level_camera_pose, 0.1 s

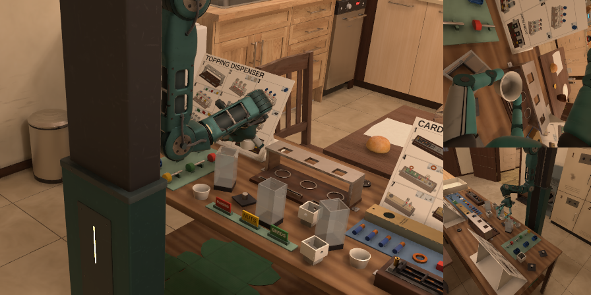R 124 704 1559, 28 61 74, 92 -38 -4, 107, tips 0 -35 151, 100 58 134, -30 17 152. Base. Camera 883, 2 43 90, 100 -6 0
R531676640528561574592462496107t500500500i500500500m500500500 B500500500

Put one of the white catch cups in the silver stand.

R545683637526561574592461499092t500508498i499500501m511494496
